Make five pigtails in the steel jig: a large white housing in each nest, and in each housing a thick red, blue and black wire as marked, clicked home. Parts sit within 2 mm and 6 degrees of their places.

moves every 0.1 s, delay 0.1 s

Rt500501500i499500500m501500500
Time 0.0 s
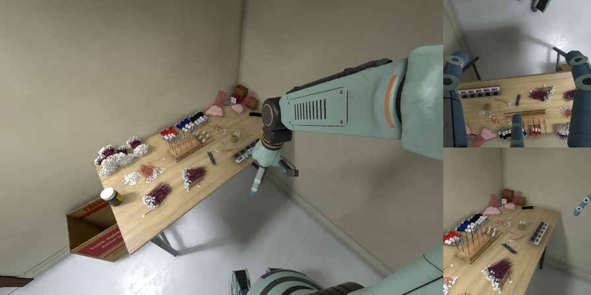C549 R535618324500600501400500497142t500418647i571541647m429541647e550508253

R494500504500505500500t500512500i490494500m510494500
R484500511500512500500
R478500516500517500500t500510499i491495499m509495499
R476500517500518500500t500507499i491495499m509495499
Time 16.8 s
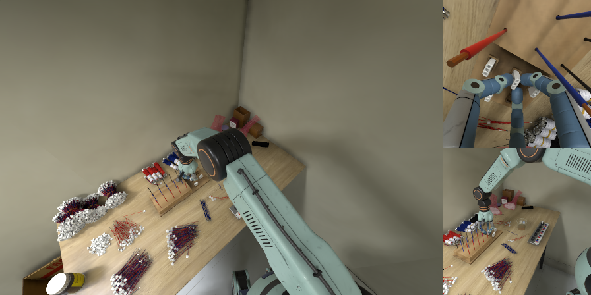C549 R459690362500600500436499576013t500485647i512507647m487508646e502574308

Rt500501500i499499500m501500500
Rt500505498i495497497m504498498
Rt500508497i492495496m506496496
hold
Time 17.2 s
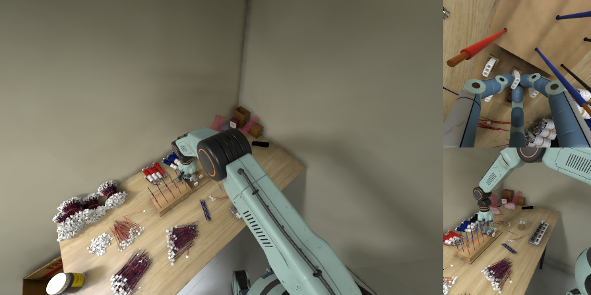C549 R459690362500600500436499576010t500486647i509507646m489507646e502574308

Ri496495497
Ri496496497
hold
hold
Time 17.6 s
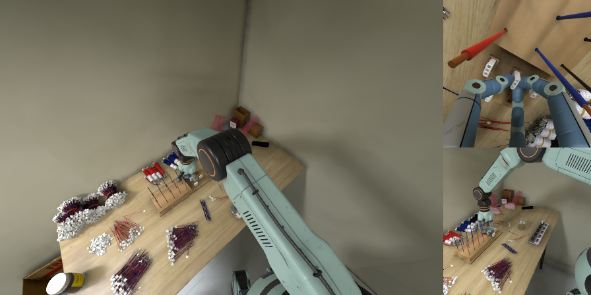C549 R459690362500600500436500576006t500486647i507506645m492506645e502574308

R502483500
R506466499
R520458496
R536460493
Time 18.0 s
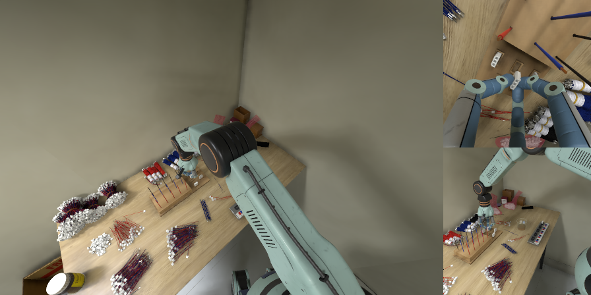C549 R461680362499600501435499576006t500486647i506506645m492506645e504568307

R548467492499500499500
R556477491
R559486490
R562492489
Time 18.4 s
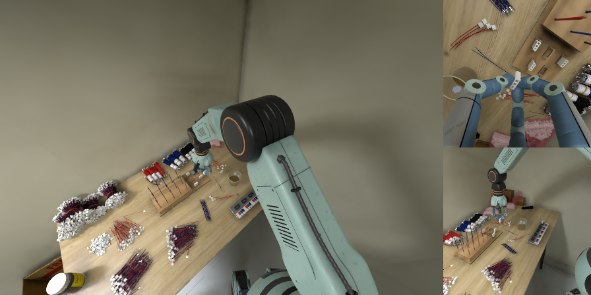C549 R483667358500600501435499576006t500486647i506506645m492506645e516549303

R562496489
R561499489
R561502489499500499500
R561504489
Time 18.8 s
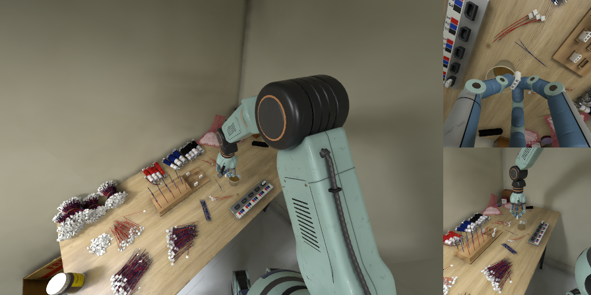C549 R510666353500600500435500576006t500486647i506506645m492506645e530539301

R561508490499501499500
R559513490
R552521491
R544527492
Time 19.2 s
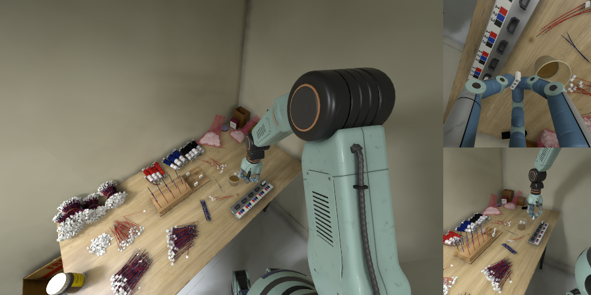C549 R536671348500600500436500577006t500486647i506506645m492506645e542536301

R528529495
R514527497
R504516499
R501505500500500499500
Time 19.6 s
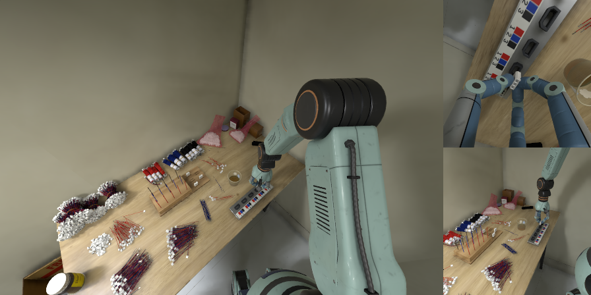C549 R547682346500600499436501577006t500486647i506506645m492506645e549542307

R500500500
hold
hold
R499502500
R499504499499499499500
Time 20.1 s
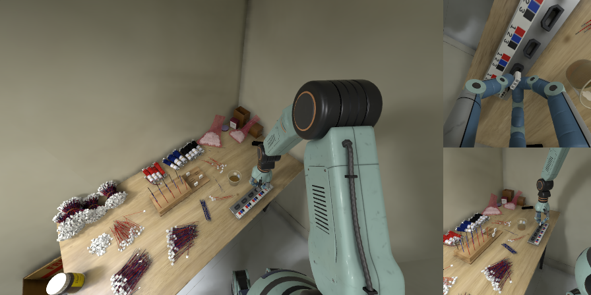C549 R547683346501600499436502577006t500486647i506506645m492506645e549543308

R499505499
R500505500i498495498
R500505500
R500506500
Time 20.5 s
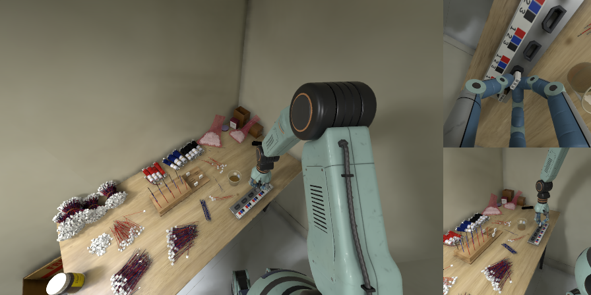C549 R547685346502600498435503576006t500486647i506506645m492506645e548545309

R500507500
R500506500
R500504500
R500502500
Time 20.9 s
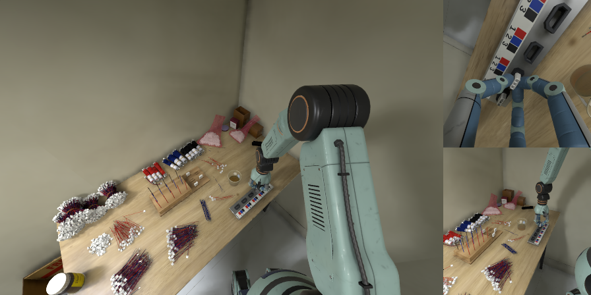C549 R547688346502600498435503576006t500486647i506506645m492506645e548547310

R500501500
hold
hold
Rt500505498i498497499m502498499
Rt500502500i499499500m501499500
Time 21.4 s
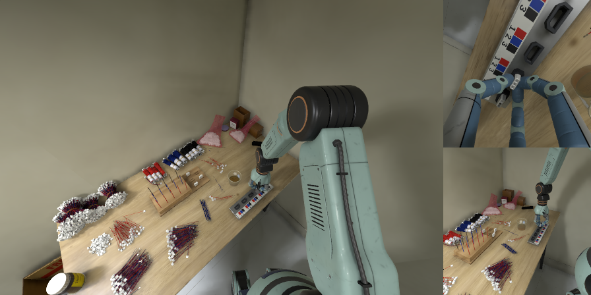C549 R547688346502600498435503576006t500486647i506506645m492506645e548547311

Rt500499500i501500500m499501500
Rt500497500i503501500m497502500
Rt500495499i505502500m495503500
Rt500495499i509504501m493503501
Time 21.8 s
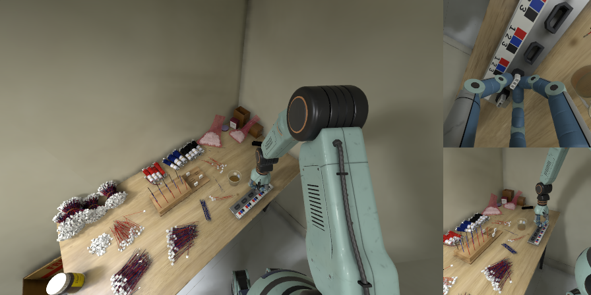C549 R547688346502600498435503576010t500483647i508507645m490507645e548547311

Rt500497499
Rm496501501
R499498500t500501500i504501501m498500501
R497484500
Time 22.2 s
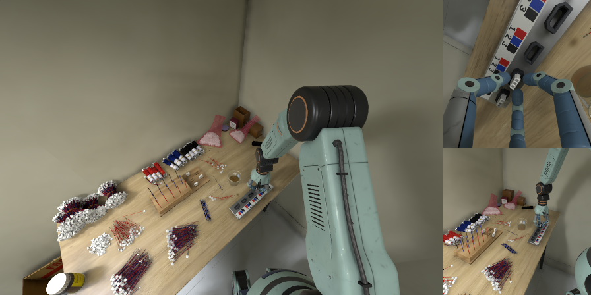C549 R547688346502600498435503576022t500479646i516510646m484510646e548547311

R492469501m499500501
R475465503
R456469505
R445478506500500500500
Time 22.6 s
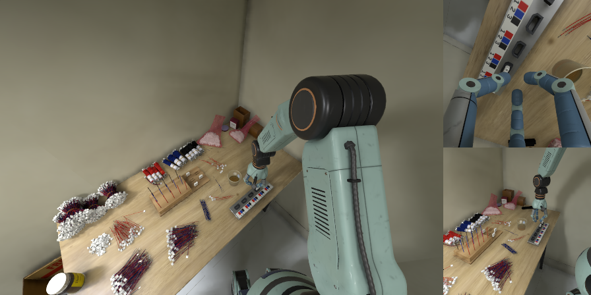C549 R539676347502600498435502576023t500480646i517510646m483510647e545540305

R441486506
R439493506500500501500
R439497506
R438499507501500502500
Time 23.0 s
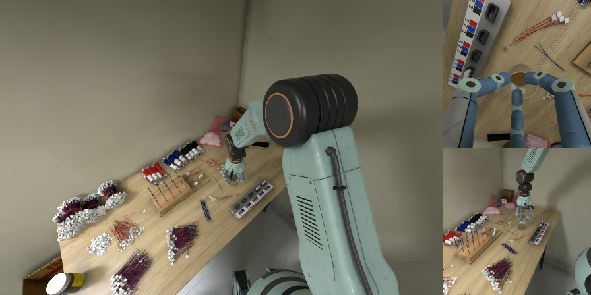C549 R513670350502600499435502576023t500480646i517510646m483510647e533538301

R438501506
R439503506
R440506506
R442510506
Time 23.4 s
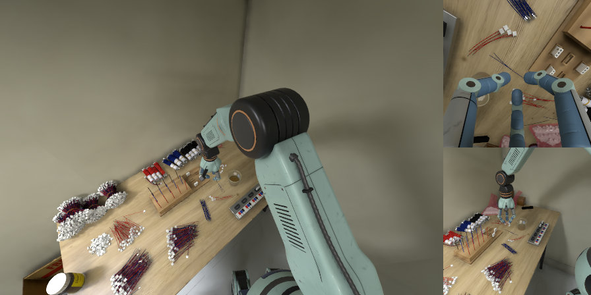C549 R485671353501600499435501576023t500480646i517510646m483510647e519545302

R450514505501500501500
R466519504
R481521502
R492514501
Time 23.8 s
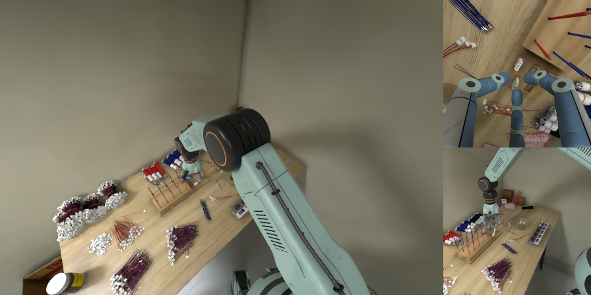C549 R467678355501600500435501576023t500480646i517510646m483510647e507557303

hold
hold
hold
R501511500
